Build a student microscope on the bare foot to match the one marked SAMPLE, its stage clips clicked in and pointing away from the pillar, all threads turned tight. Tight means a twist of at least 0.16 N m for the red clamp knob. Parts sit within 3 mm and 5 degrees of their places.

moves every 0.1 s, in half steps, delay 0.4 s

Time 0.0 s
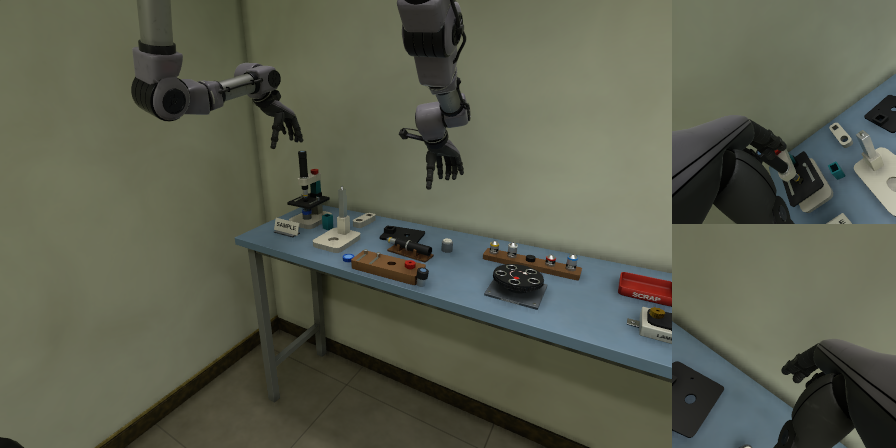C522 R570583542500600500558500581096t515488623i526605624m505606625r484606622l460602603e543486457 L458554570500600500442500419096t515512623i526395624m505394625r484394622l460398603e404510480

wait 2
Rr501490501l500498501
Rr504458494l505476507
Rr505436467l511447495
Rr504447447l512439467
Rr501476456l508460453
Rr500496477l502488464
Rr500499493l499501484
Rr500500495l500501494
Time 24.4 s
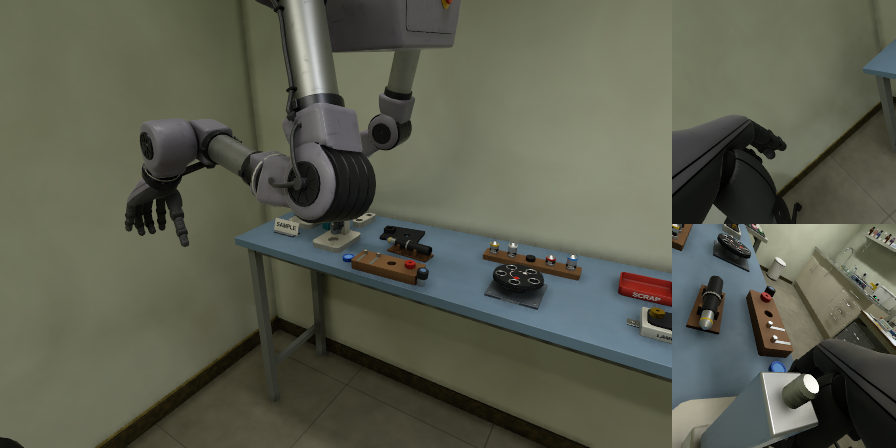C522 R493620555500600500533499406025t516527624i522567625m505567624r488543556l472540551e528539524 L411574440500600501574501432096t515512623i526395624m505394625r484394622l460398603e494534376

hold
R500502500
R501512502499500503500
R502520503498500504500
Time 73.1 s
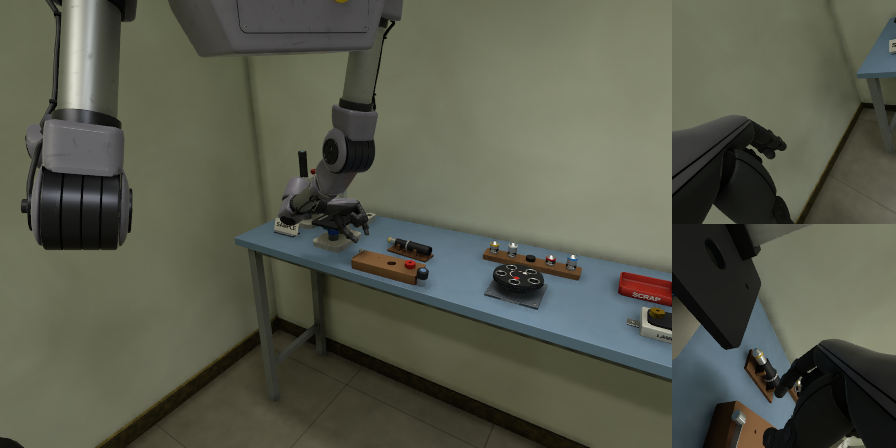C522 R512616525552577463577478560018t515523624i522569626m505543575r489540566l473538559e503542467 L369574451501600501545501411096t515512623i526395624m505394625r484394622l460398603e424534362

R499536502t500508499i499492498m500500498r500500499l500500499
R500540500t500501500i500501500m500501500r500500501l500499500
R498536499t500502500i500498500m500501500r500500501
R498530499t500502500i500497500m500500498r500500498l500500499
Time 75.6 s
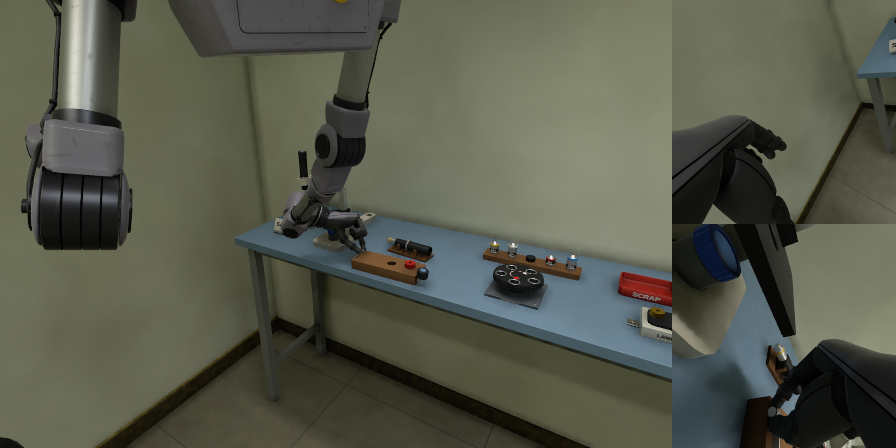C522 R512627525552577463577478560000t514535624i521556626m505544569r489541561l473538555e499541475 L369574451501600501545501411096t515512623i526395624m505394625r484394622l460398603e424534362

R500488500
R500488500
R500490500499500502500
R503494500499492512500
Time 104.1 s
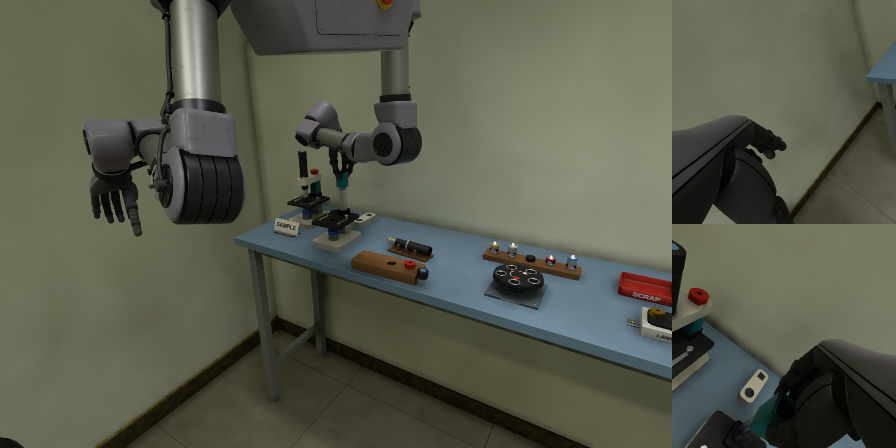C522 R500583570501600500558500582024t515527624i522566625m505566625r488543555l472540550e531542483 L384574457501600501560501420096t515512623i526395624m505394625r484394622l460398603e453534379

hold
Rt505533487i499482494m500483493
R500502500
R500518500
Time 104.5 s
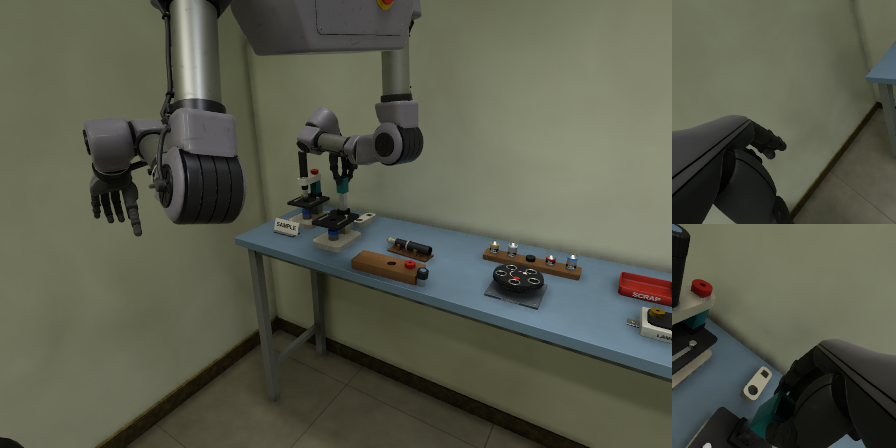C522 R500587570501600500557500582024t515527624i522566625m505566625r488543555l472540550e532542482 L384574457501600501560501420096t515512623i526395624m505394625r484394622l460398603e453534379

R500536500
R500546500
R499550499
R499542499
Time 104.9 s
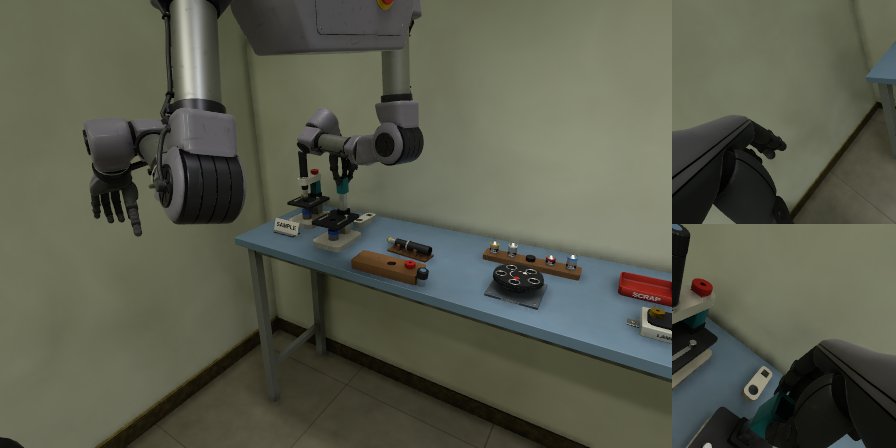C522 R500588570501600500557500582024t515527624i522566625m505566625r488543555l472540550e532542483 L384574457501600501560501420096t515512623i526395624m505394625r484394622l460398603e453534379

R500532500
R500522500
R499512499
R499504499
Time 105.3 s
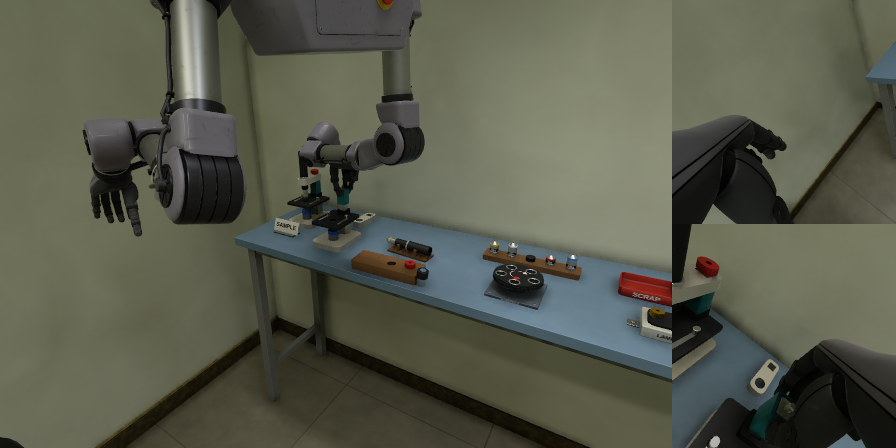C522 R500598570501600500557500582024t515527624i522566625m505566625r488543555l472540550e532542483 L384574457501600501560501420096t515512623i526395624m505394625r484394622l460398603e453534379

hold
hold
Rt502517495i499491498m500491497
Rt500499500i500499500m500499500
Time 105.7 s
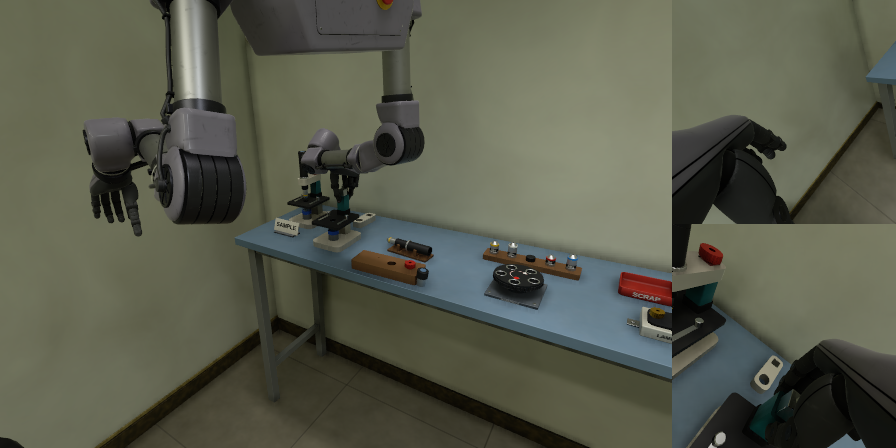C522 R500602570501600500557500582024t515527624i522566625m505566625r488543555l472540550e533542484 L384574457501600501560501420096t515512623i526395624m505394625r484394622l460398603e453534379

Ri500501500m500501500
hold
Rt501500500i500501500m500501500
Rt500499500i500501500
Rt500495500i500504500m500504500r500500501
Rt500494500i501507499m500507499r500498505l500499504
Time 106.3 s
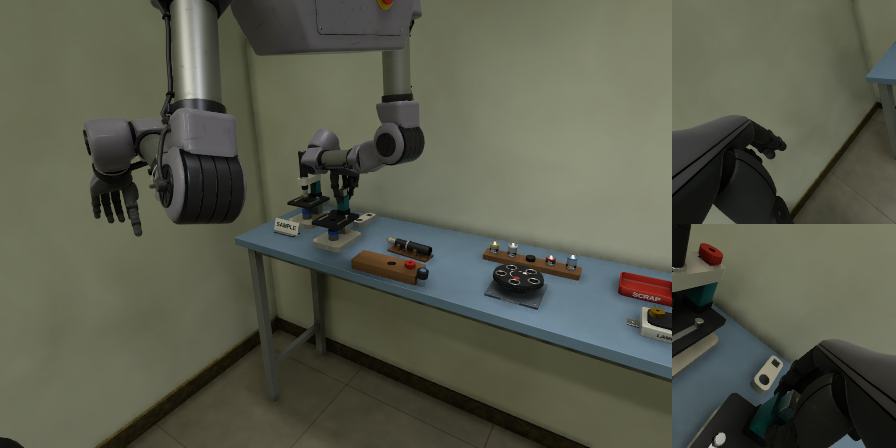C522 R500602570501600500557500582028t515525624i522568626m505568626r488543555l472540550e533542484 L384574457501600501560501420096t515512623i526395624m505394625r484394622l460398603e453534379

Ri501505499r500497506
Rt500498500i500502500m500502500r500497507l500499504
R501488501500492497500t500499500i500501500m500501500r500499506l500499504
R499466501496478493500t500496500i500504500m500504500l500499504
R499446501492466486500t500494500i501506500m500506500l500499504
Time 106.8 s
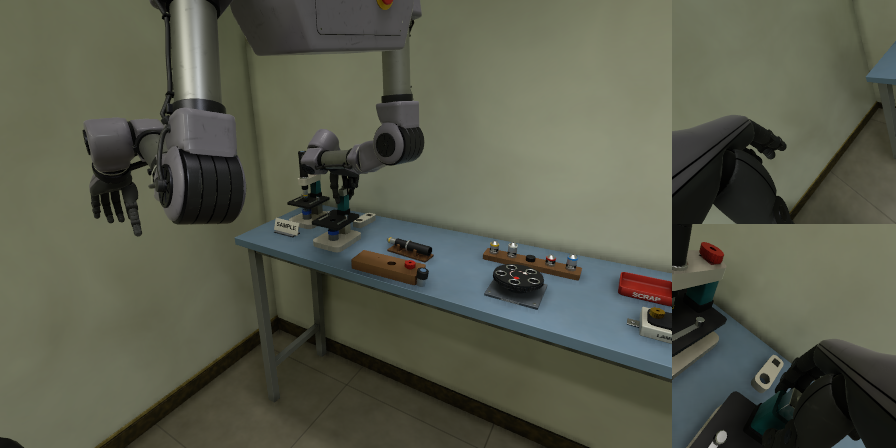C522 R500602570501600500557500582039t515520624i523574625m505574625r488541559l472540553e532542484 L384574457501600501560501420096t515512623i526395624m505394625r484394622l460398603e453534379

R500434500491458481500r500500501l500499503
R503432497492452480500r500500501
R510438493493450479500
R524454488496452479500
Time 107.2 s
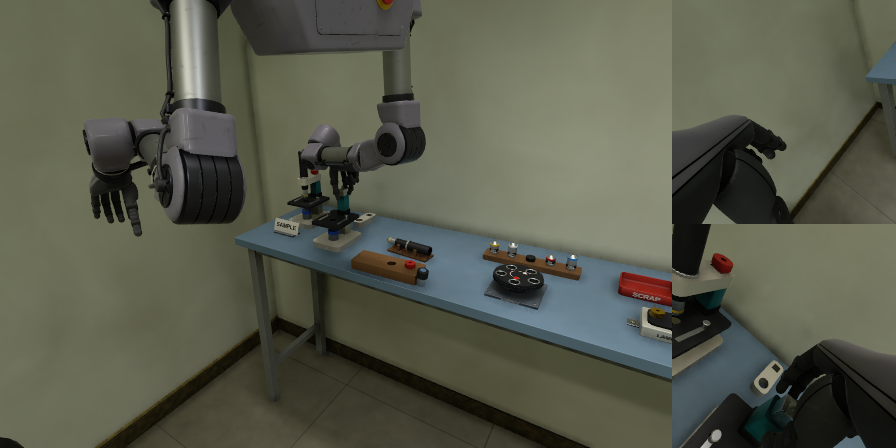C522 R500595570507600497545499590046t515517624i523578625m505578625r489540565l473538558e533542483 L384574457501600501560501420096t515512623i526395624m505394625r484394622l460398603e453534379

R540474481498452477500
R553496475501450477500
R556524472502452479500
R553544472505450479500
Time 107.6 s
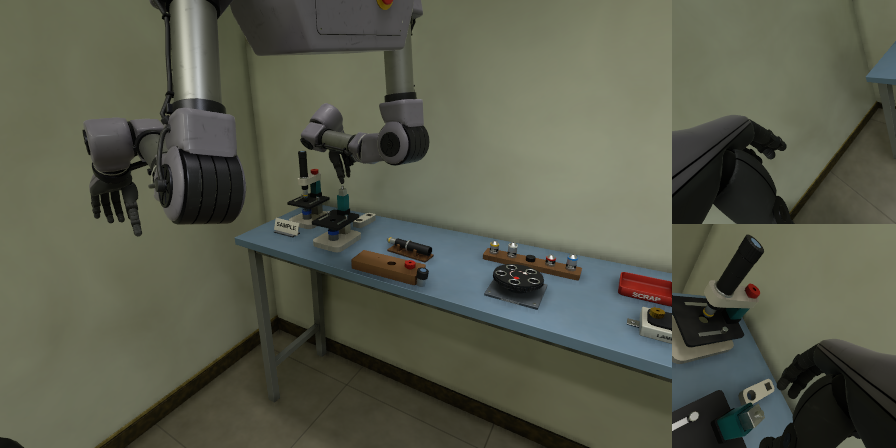C522 R502583569521598497514500599052t515514624i524580625m505580625r489540566l473538560e534542480 L384574457501600501560501420096t515512623i526395624m505394625r484394622l460398603e453534379

R546556476505450479500
R540562478508452479500
R534566481510452482500
R534570481512450483500
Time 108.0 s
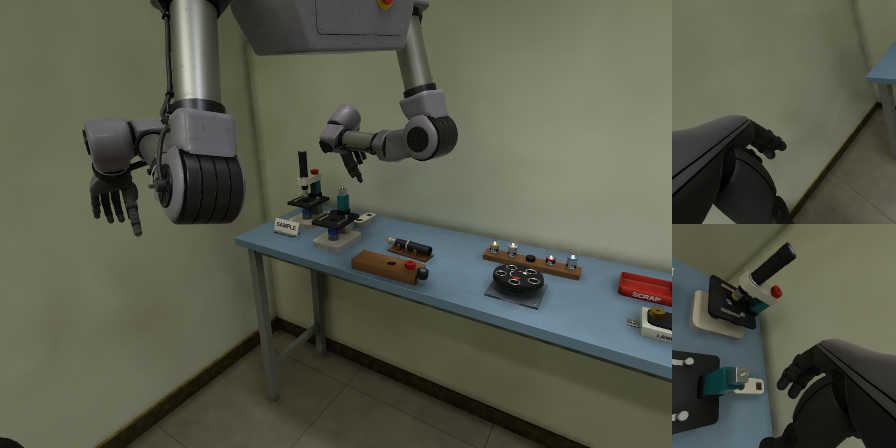C522 R514584564536593509477500597052t515514624i524581625m505580625r489540566l473538560e548538472 L384574457501600501560501420096t515512623i526395624m505394625r484394622l460398603e453534379

R533570482513452485500
R529562484513458488500
R526556484513462490500
R522548488510468493500
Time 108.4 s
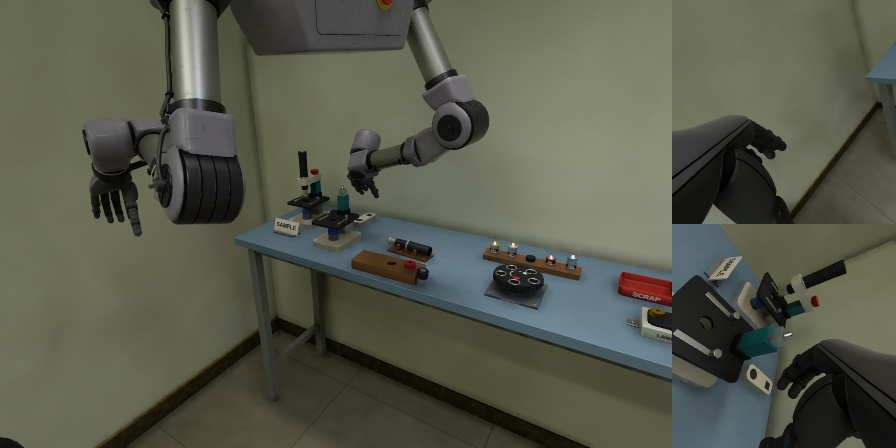C522 R522597561543585530443500582052t515514624i524581625m505580625r489540566l473538560e562531467 L384574457501600501560501420096t515512623i526395624m505394625r484394622l460398603e453534379

R517538492506476494500
R511524495504484499500
R504512499503492500500
hold
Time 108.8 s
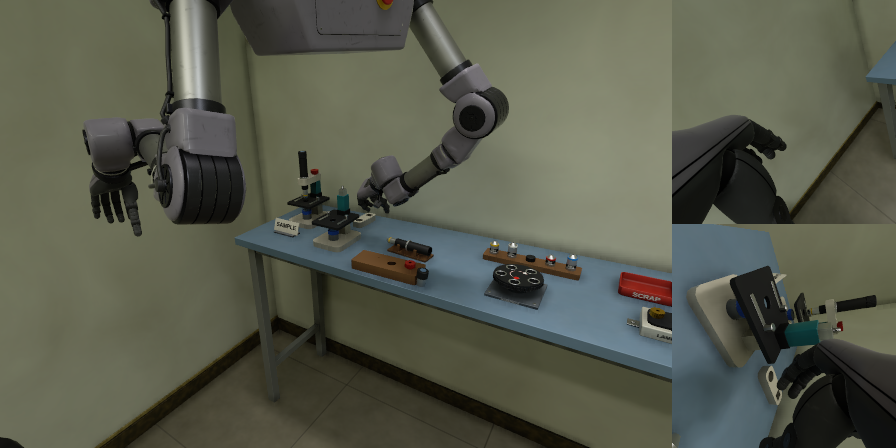C522 R528610558539576551420500560052t515514624i524581625m505580625r489540566l473538560e574526471 L384574457501600501560501420096t515512623i526395624m505394625r484394622l460398603e453534379

hold
R500498500
R502490514494504503500
R505474543488512508500
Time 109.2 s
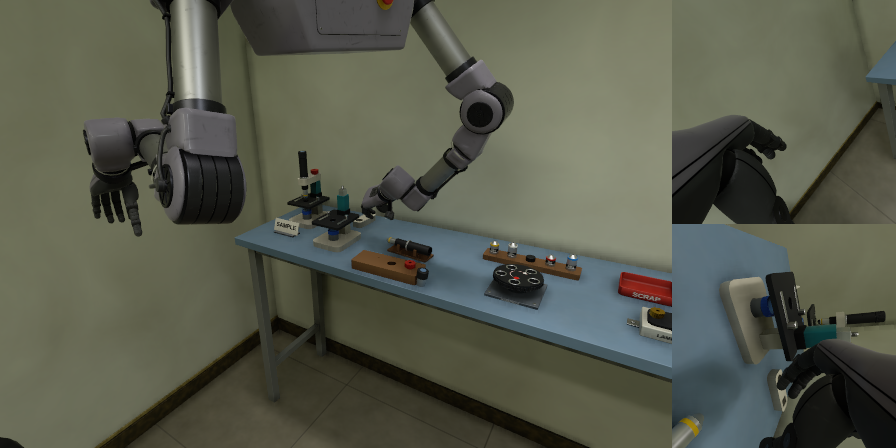C522 R530614557535574557415500552052t515514624i524581625m505580625r489540566l473538560e578524477 L384574457501600501560501420096t515512623i526395624m505394625r484394622l460398603e453534379

R503468564483516514500
R495482571477514516500
R488496572474510519500
R485502575474508519500
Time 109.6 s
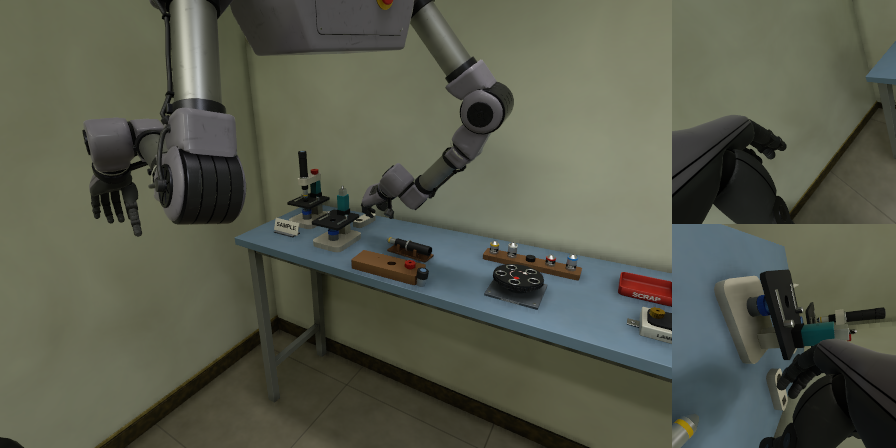C522 R531613559535577554416500554052t515514624i524581625m505580625r489540566l473538560e579524477 L384574457501600501560501420096t515512623i526395624m505394625r484394622l460398603e453534379

R484512582471506522500
R479522589468506525500
R478524587467504526500
R477528586467504526500
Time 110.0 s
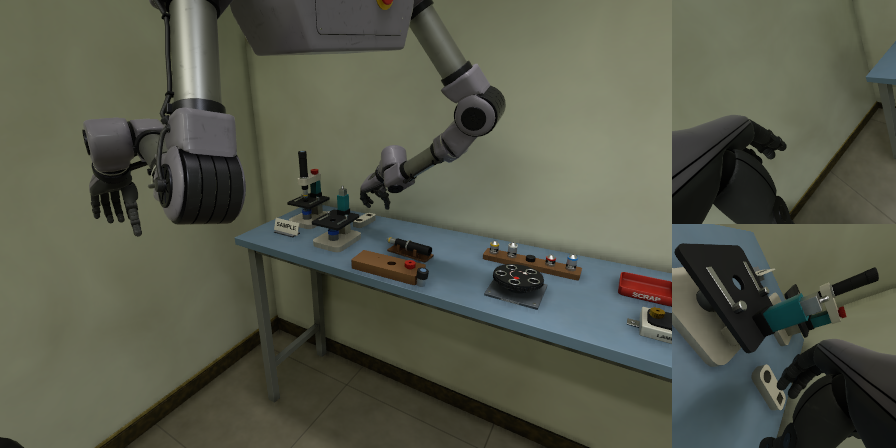C522 R529610576527590534421500562052t515514624i524581625m505580625r489540566l473538560e578527489 L384574457501600501560501420096t515512623i526395624m505394625r484394622l460398603e453533379

R481530573473504523500
R483534555480504519500
R491528528488502511500
R495512510
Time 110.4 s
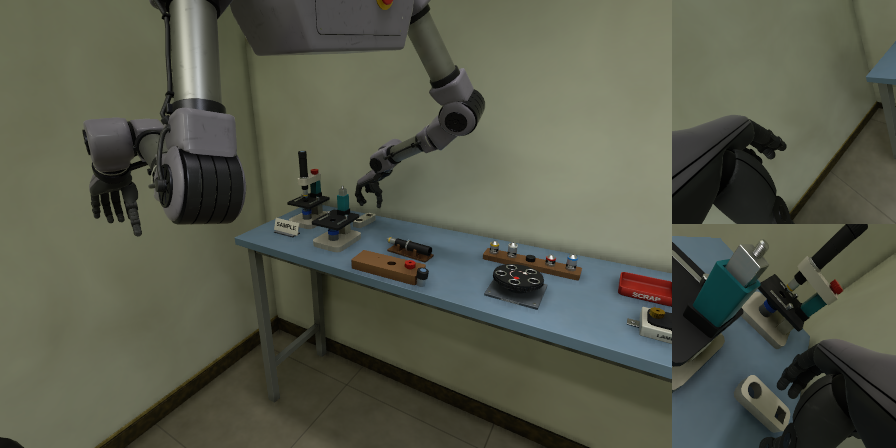C522 R524616594509599510423501564052t515514624i524581625m505580625r489540566l473538560e572530512 L384574457501600501560501420096t515512623i526395624m505394625r484394622l460398603e453534379

R501504501497500500500
hold
hold
R499520499
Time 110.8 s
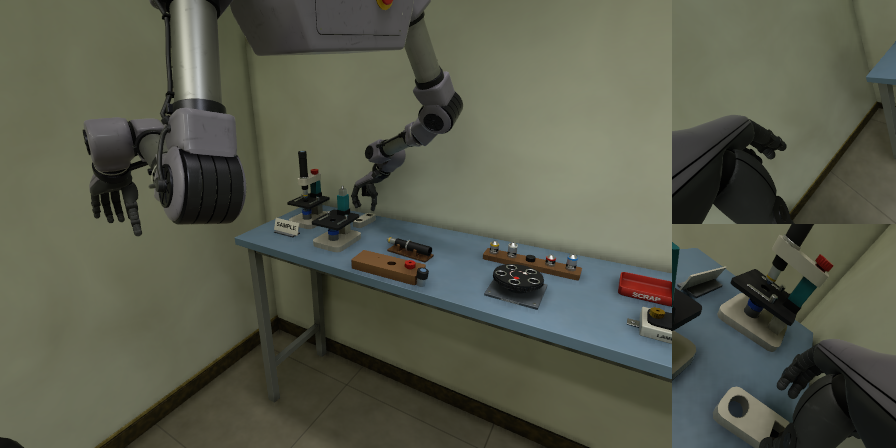C522 R521622602500600500424500565052t515514624i524581625m505580625r489540566l473538560e566531523 L384574457500600501560501420096t515512623i526395624m505394625r484394622l460398603e453534379

R500540497
R497544497
R499538499t500503500i500498500m500498500
R501528501i500499500m500499500
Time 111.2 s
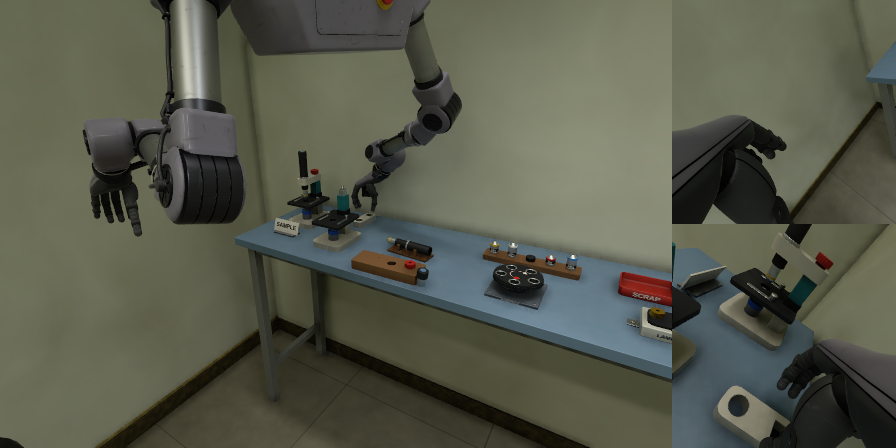C522 R521622602500600499424500565052t515514624i524581625m505580625r489540566l473538560e565530523 L384574457501600501560501420096t515512623i526395624m505394625r484394622l460398603e453534379

R500522500t500511499i500495500m500495499r500500498l500500498
Rt500501500i500498500m500498500r500501500l500500499
R500504500t500507499i500496499m500496499r500500499
R501500501t500496500i500501500m500501500r500500501l500500501
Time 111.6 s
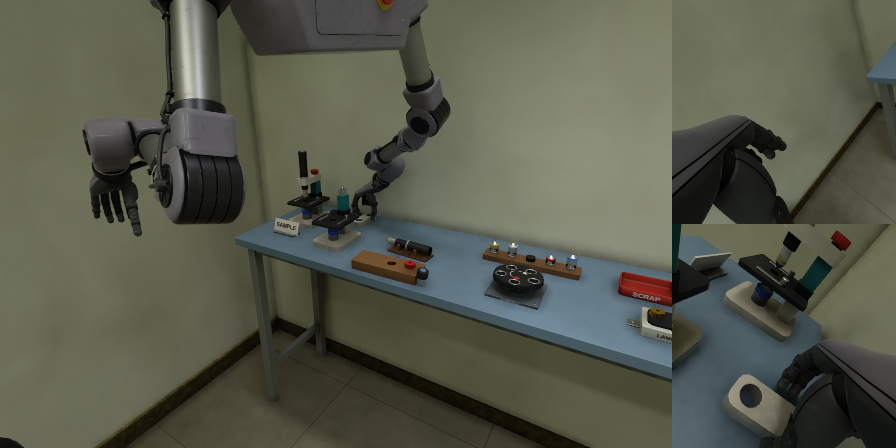C522 R521631602500600499424500565050t515515624i523580625m505580625r489540566l473538560e558533525 L384574457501600501560501420096t515512623i526395624m505394625r484394622l460398603e453534379

Rt500499500i500499500m500499500
Ri500496501m500496501
Rt500499500i499492500m500492500
Rt500501500i500499500m500499500
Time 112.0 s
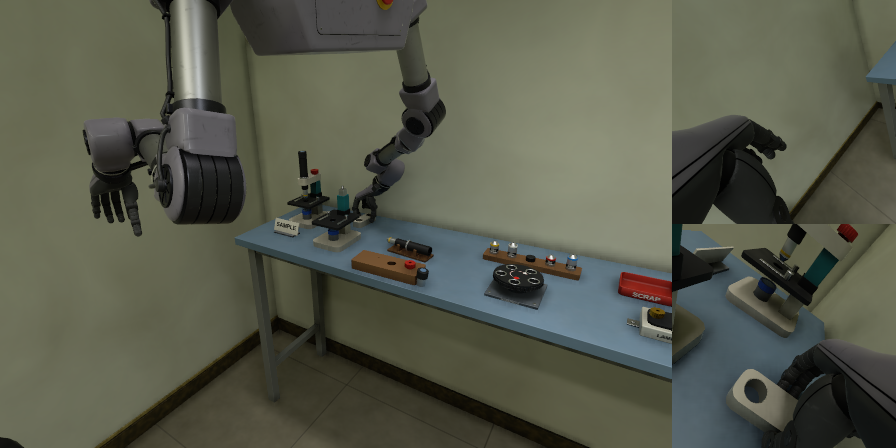C522 R521633602500600499424500565040t515521624i523576625m505576625r489540565l473538559e555533527 L384574457501600501560501420096t515512623i526395624m505394625r484394622l460398603e453534379

Rt501512499i500497499m500497499r500500499l500500499
Rt502528493i499491497m500491496r500500497l500500497
Rt504541485i499481495m500483493
Rt504539484i498480494m500481492r500500497
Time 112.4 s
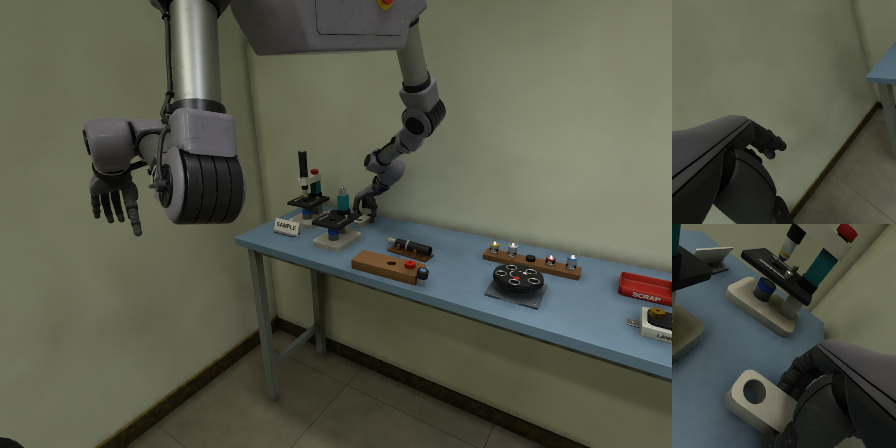C522 R521633602500600499424500565039t515518624i523572626m505572625r489540566l473538559e555533527 L384574457501600501560501420096t515512623i526395624m505394625r484394622l460398603e453534379

Rt505540484i498477494m500479492r500500497l500500498
Rm500478492l500500498
Rr500500497l500500498
Rt505540483m500479492r500501497l500500498
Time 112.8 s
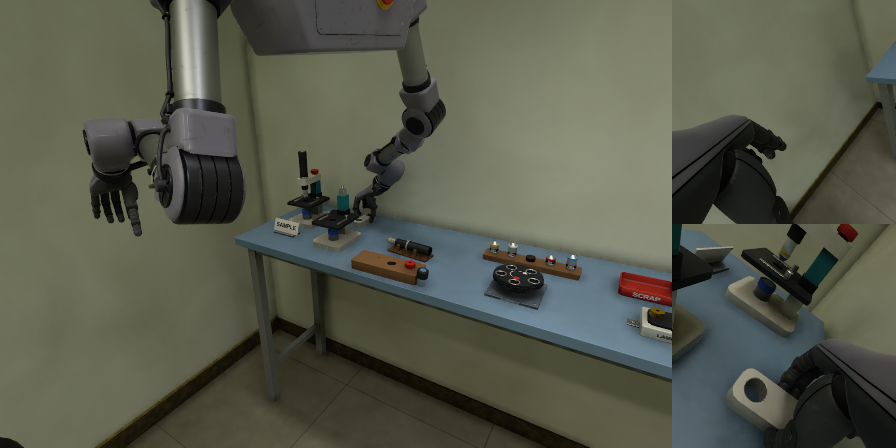C522 R521633602500600499424501565034t515524624i523572625m505572625r489540563l473538557e555533527 L384574457501600501560501420096t515512623i526395624m505394625r484394622l460398603e453534379

Rt505539484i498479493m500481492l500501498
R500498500t505536486i498481494m500482493r500501497l500501498
R500490500t505535487r500501498l500501498
R500476500i499482495m500483494
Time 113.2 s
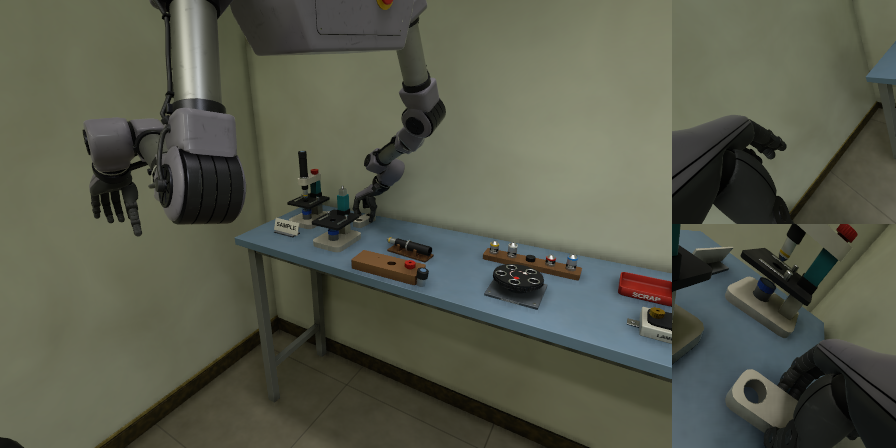C522 R521633602500600499424500565033t514523624i523572625m505572625r489540560l473538555e555533527 L384574457501600501560501420096t515512623i526395624m505394625r484394622l460398603e453534379

R501454501t505534487r500501499l500501499
R501432501
R501408501
R500390500
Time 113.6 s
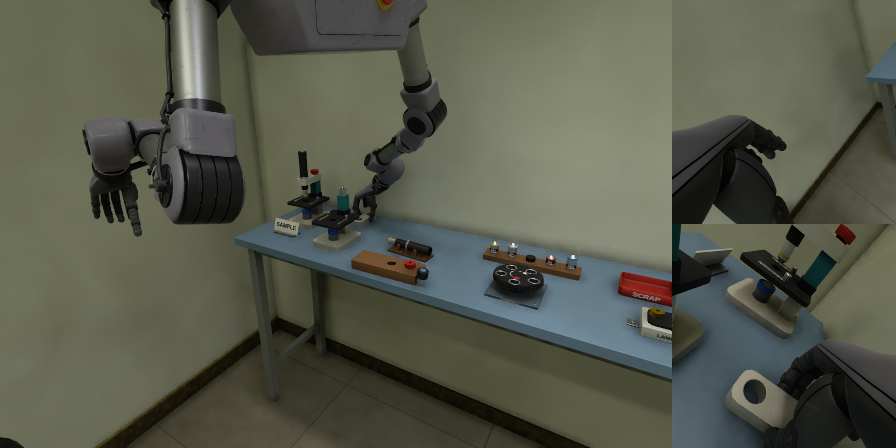C522 R521631602500600499424500565034t514523624i523571625m505572625r488542557l473539552e558533526 L384574457501600501560501420096t515512623i526395624m505394625r484394622l460398603e453534379

R500384500501500501500
R497386497
R488392484
R474402464499498501500
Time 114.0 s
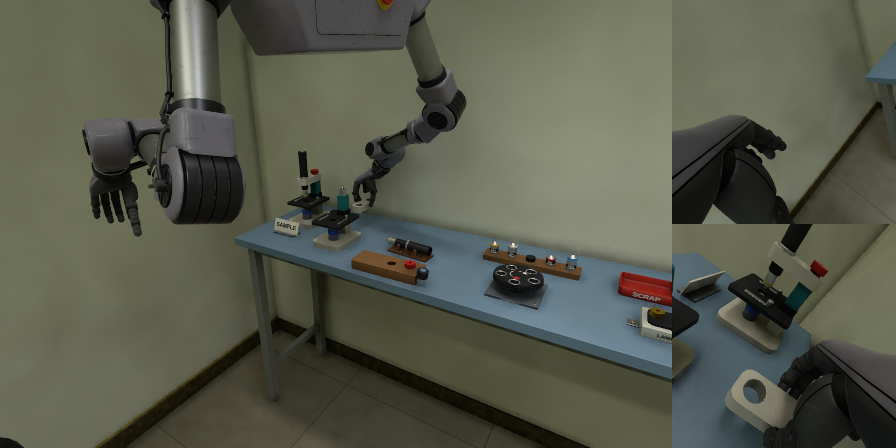C522 R521615602500600500424501565034t515523624i523572625m505572625r488542556l472540551e568529523 L384574457501600501560501420096t515512623i526395624m505394625r484394622l460398603e453534379

R458432438499496501500
R443456416499494501500
R437478405497494500500
R439488406497494500500
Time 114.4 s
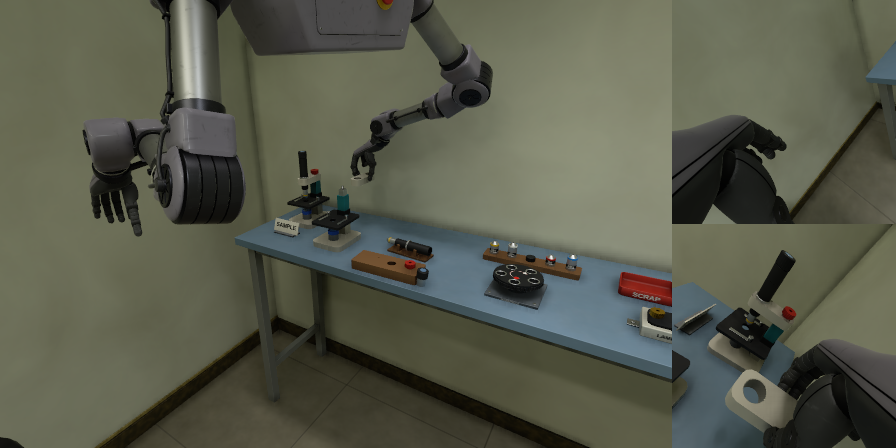C522 R518588598500600500424500565034t515523624i523572625m505572625r488542556l472540551e588512526 L384574457501600501560501420096t515512623i526395624m505394625r484394622l460398603e453533379

R444492418
R450496427500496500500
R460506444500496500500
R471512458499496501500
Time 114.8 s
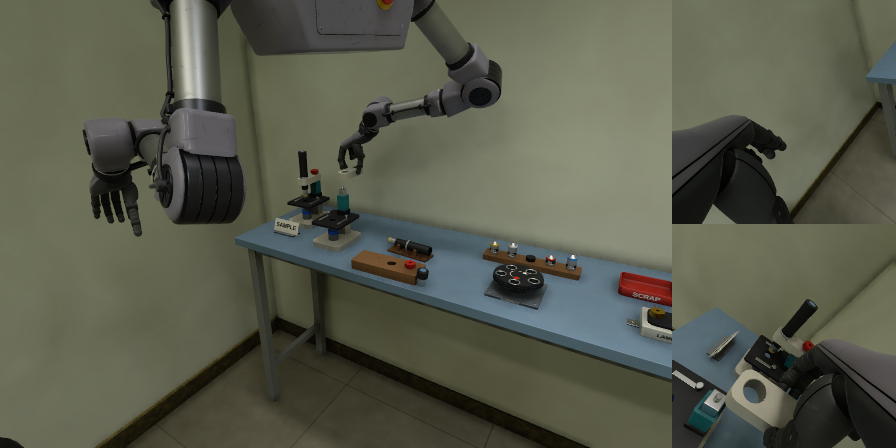C522 R507582581501600500422501562034t515523624i523572625m505572625r488542556l472540551e589515518 L384574457501600501560501420096t515512623i526395624m505394625r484394622l460398603e453534379

R486510480
hold
R500500500
hold
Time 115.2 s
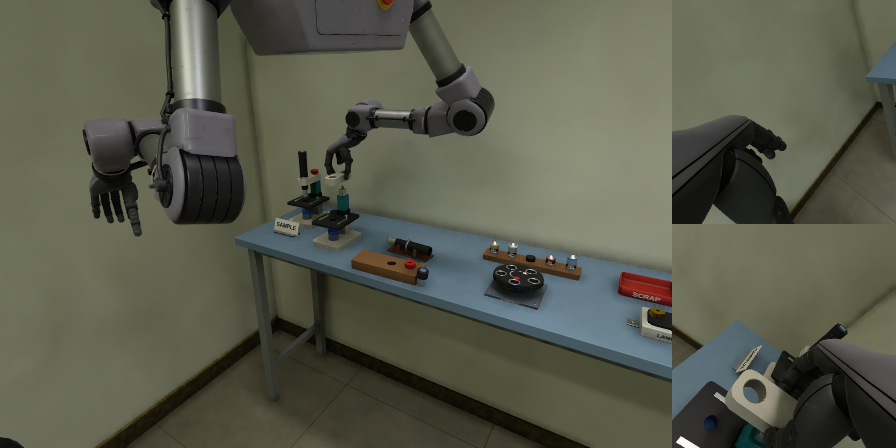C522 R498583566500600500420501560034t515523624i523572625m505572625r488542556l472540551e577528498 L384574457500600501560501420096t515512623i526395624m505394625r484394622l460398603e453534379

R500502500
R501516501
R501530501499498501500
R500532500
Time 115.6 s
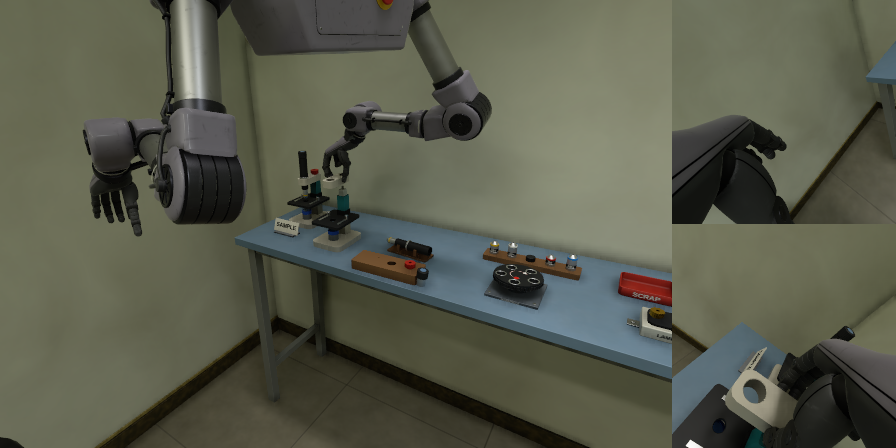C522 R496583565500600499420500560034t515523624i523572625m505572625r488542556l472540551e574530494 L384574457501600501560501420096t515512623i526395624m505394625r484394622l460398603e453534379

R501528501
R500524500
R499522499
R500520500
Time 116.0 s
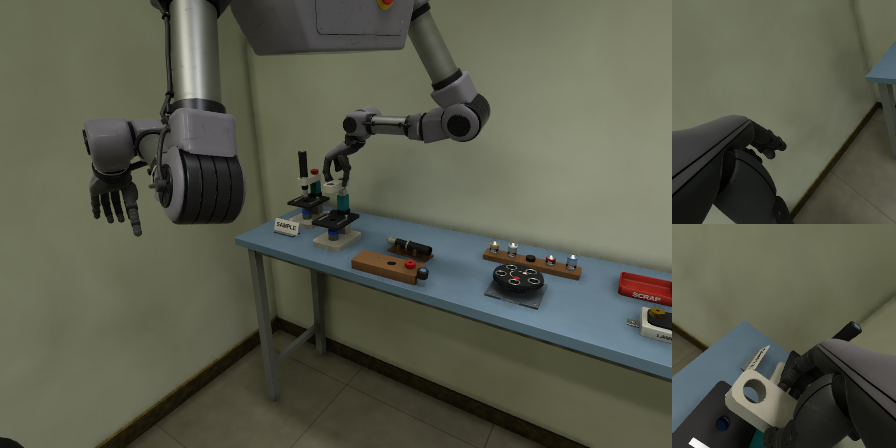C522 R497588565500600498419501559034t515523624i523572625m505572625r488542556l472540551e573531494 L384574457501600501560501420096t515512623i526395624m505394625r484394622l460398603e453534379

R500518500
hold
R500502500
hold
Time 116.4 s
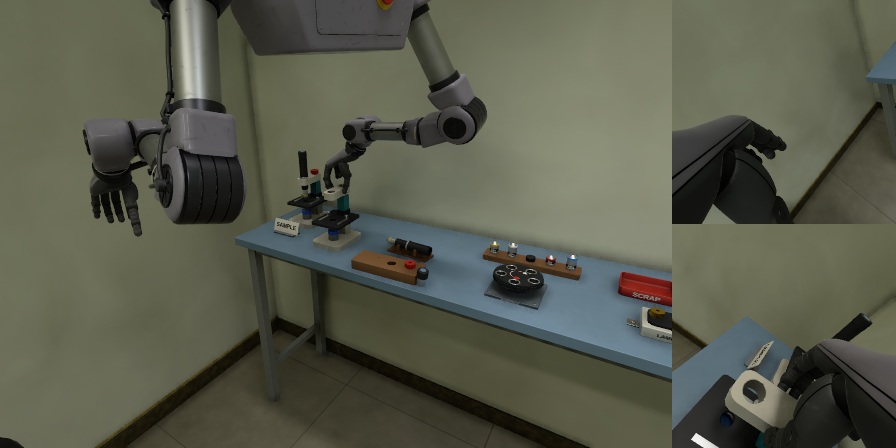C522 R497593565499600499419500559034t515523624i523572625m505572625r488542556l472540551e571532493 L384574457501600501560501420096t515512623i526395624m505394625r484394622l460398603e453534379

hold
Rt503527492i499486497m500487496
Rt501509498i500495499m500496499
Rt500499500i500501500m500501500
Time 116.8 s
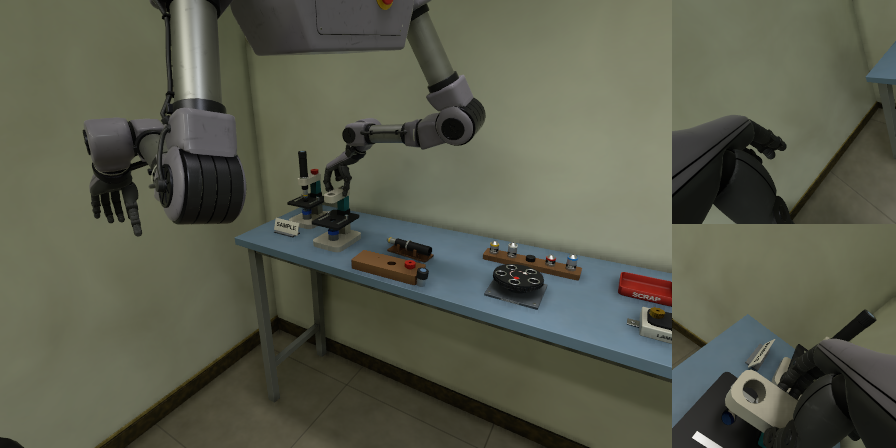C522 R497595565499600499419500559034t515523624i523572625m505572625r488542556l472540551e570533492 L384574457501600501560501420096t515512623i526395624m505394625r484394622l460398603e453534379

hold
Ri500501500m500501500
Rt500500499i500501500
Rt500498500i500503500m500503500
Rt500492500i501507500m500507500r500499503l500499502
Rt501493500i501506500m500507500r500499505l500499504
Rt500496500i500503500m500503500r500499506l500499505
R500496500t500504500i500497500m500498500r500499508l500499506
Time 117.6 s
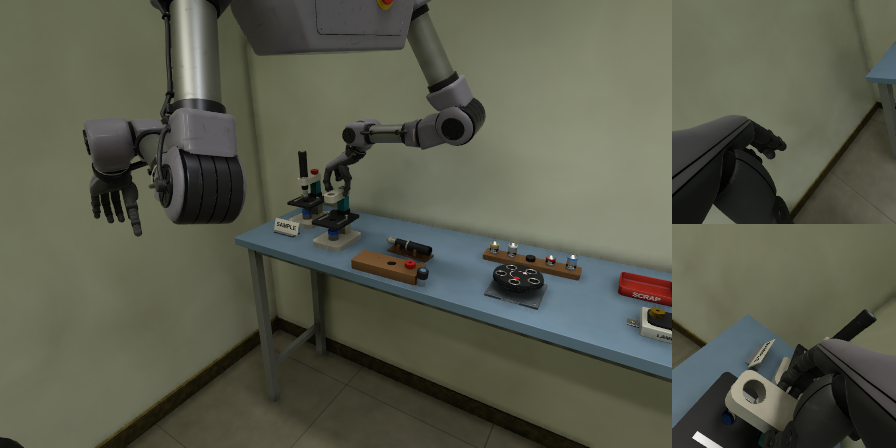C522 R497595565499600498419500559039t515520624i523574625m505574625r488542556l472540551e570533492 L384574457501600501560501420096t515512623i526395624m505394625r484394622l460398603e453534379

R503468494500498500500i500495500m500495500r500499506
R510444482501496499500t500501500i500499500m500499500
R528454451501490499500t501509499i500496499m500496499r500499500
R545476419500484500500t500500501i500499500m500499500r500499500
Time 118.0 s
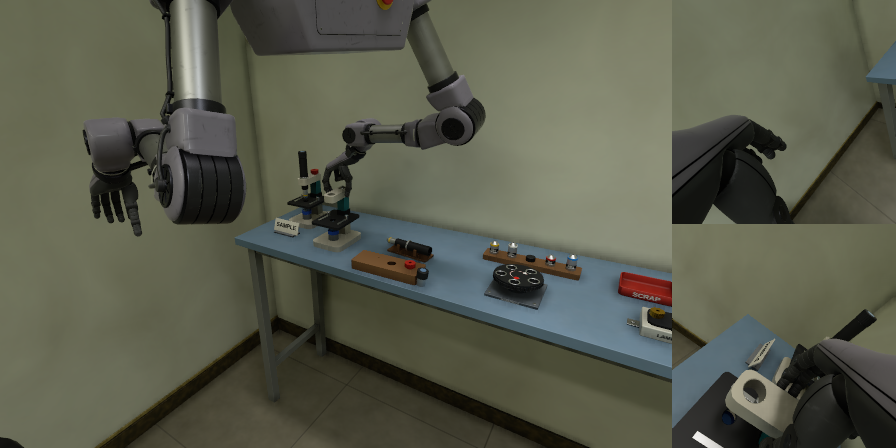C522 R497595565499600498419500559051t515514624i523580625m505580625r488541561l473538556e570533492 L384574457501600501560501420096t515512623i526395624m505394625r484394622l460398603e453534379

R555500404500480500500t500505500i500497500m500497500r500500499
R556516402500478500500t501511498i499493499m500493499r500501498l500500498
R552528407500480500500t500499500i500500501m500499500r500501500l500500501
R550538414500482500500i500502500r500500501l500500501
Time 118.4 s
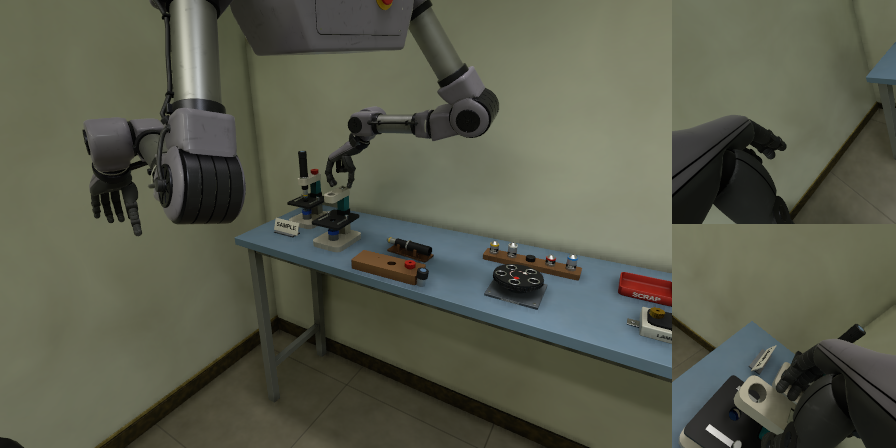C522 R502586555500600500415500553039t515521624i523575625m505575625r489540566l473538559e581525488 L384574457501600501560501420096t515512623i526395624m505394625r484394622l460398603e453534379

R539556433500486500500m500504501
R525566457500490500500
R510562479
R503552494t500499500
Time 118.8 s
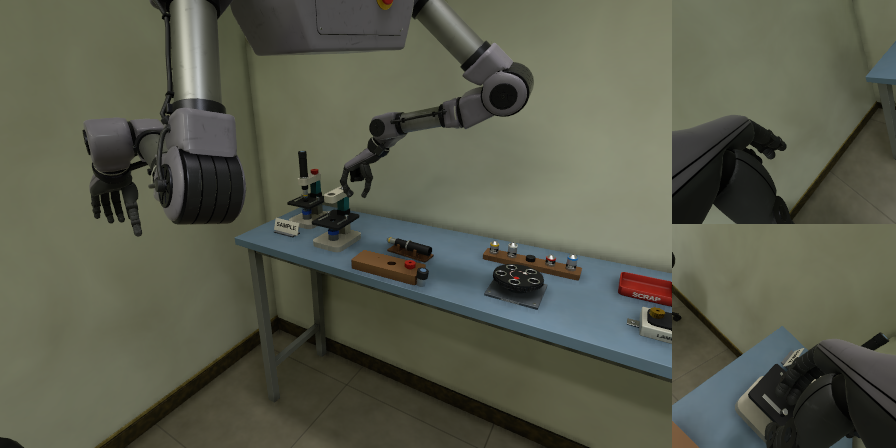C522 R512590537500600500409500541032t515525624i523572625m505572624r489541565l473538559e589515477 L384574457501600501560501420096t515512623i526395624m505394625r484394622l460398603e453534379

R500530500
hold
R500500500
hold
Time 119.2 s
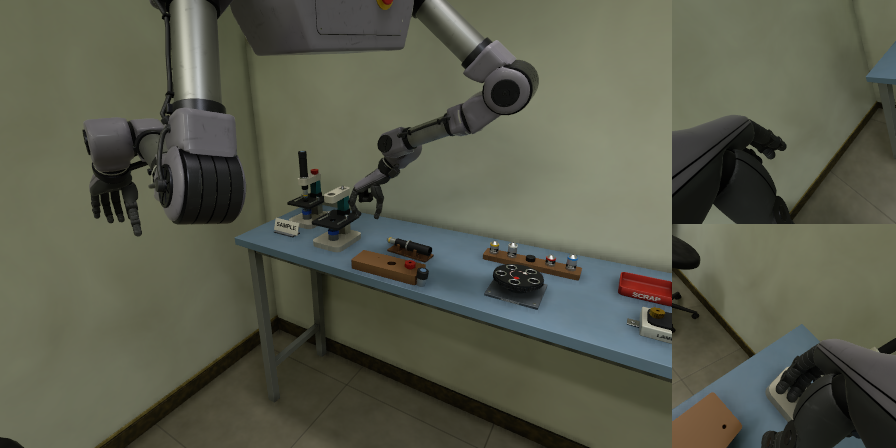C522 R517605529500600500407500536041t515519624i523575625m505575625r489540566l473538560e586515469 L384574457501600501560501420096t515512623i526395624m505394625r484394622l460398603e453534379

B499500500
B492501500
B478502500
B462503501
B451504501
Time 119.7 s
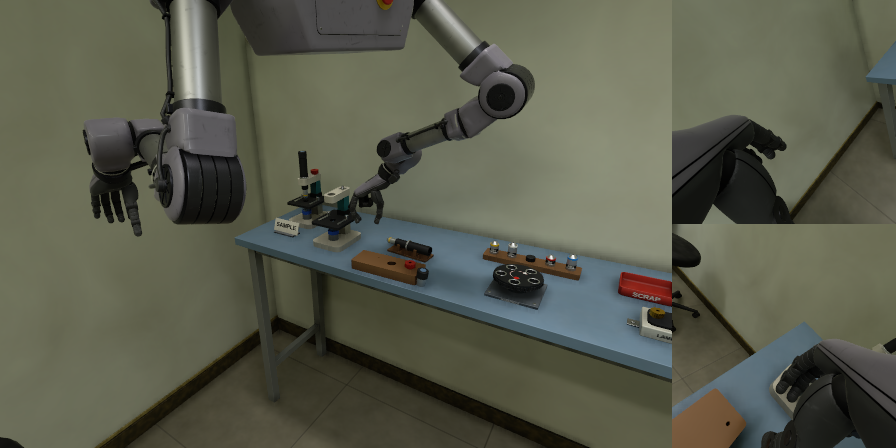C522 R517606529500600500407500536041t515519624i523575625m505575625r489540566l473538560e585516469 L384574457501600501560501420096t515512623i526395624m505394625r484394622l460398603e453534379

B445504501
B444504501
B449504501
B458503500
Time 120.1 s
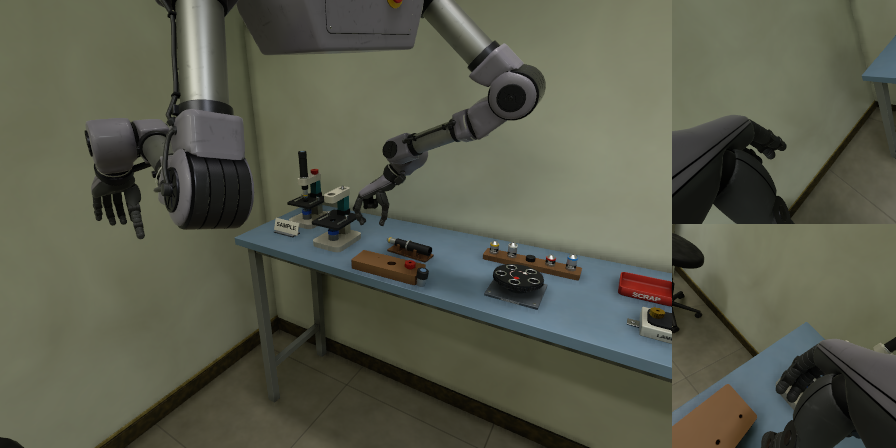C522 R522606522500600500407500536041t515519624i523575625m505575625r489540566l473538560e591516463 L389574450501600501560501420096t515512623i526395624m505394625r484394622l460398603e459534372

B471502500
B485501500
hold
hold
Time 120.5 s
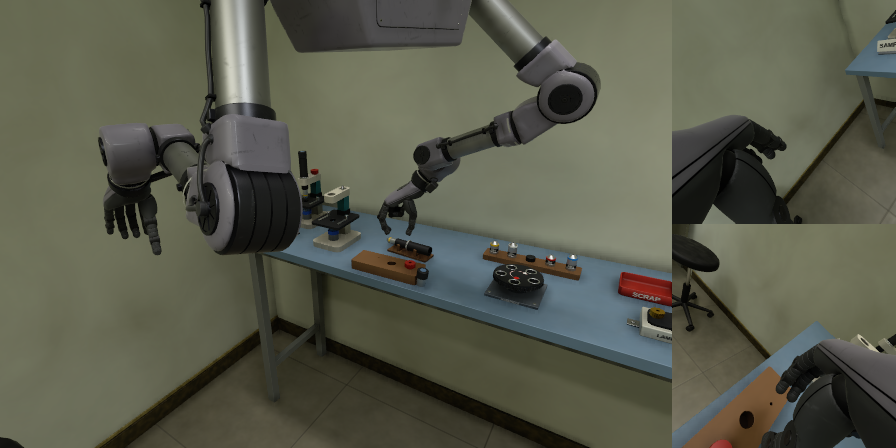C522 R538606503500600500406500535041t515519624i523575625m505575625r489540566l473538560e606516444 L405574431501600501560500420096t515512623i526395624m505394625r484394622l460398603e475534353

hold
hold
hold
hold
